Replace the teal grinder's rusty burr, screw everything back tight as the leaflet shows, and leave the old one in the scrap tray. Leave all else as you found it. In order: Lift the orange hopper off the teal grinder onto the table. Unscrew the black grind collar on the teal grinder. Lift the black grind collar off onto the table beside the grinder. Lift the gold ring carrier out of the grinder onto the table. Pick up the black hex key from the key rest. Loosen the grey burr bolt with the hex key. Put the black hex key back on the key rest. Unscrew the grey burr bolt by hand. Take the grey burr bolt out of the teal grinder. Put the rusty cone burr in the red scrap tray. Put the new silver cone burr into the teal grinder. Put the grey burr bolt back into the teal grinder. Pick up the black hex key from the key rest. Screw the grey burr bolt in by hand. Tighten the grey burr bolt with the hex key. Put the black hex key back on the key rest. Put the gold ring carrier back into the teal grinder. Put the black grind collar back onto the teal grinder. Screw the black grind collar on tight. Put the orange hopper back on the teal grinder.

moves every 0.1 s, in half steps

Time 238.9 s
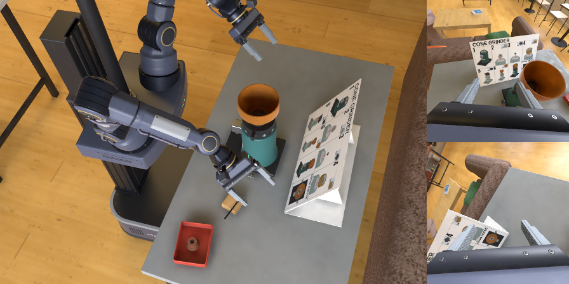C557 R505812404561571465421551465094e406725432 L519781515561564454440500420080e445732610

L499498507
hold
hold
hold
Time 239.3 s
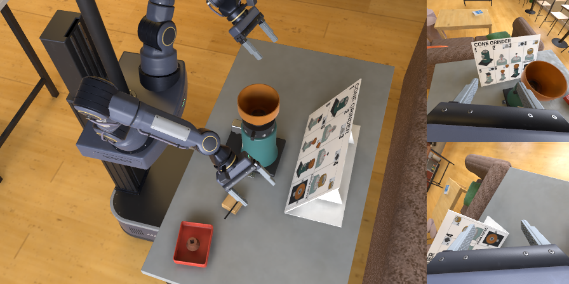C557 R505812404561571465421550465094e406725432 L519781515562564454440500420080e445733610

hold
hold
hold
hold
